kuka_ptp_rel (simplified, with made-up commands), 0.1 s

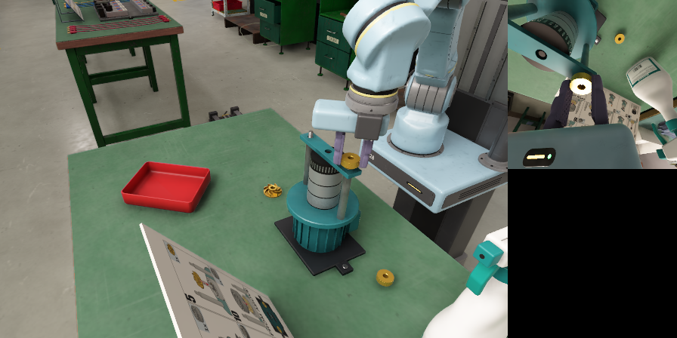R joints -32 34 -3 67 -27 95 -49, 567 291 1061, 0 0 -100, -76 65 0, 27. Torso joints 452. Camera 901 626 1364, -33 -74 -58, -90 43 -2

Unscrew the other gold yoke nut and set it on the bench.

PTP_REL {A1 1.59, A2 -0.47, A3 2.66, A4 0.87, A5 -1.33, A6 -0.68, A7 -10.54}
GRIP(0.0)
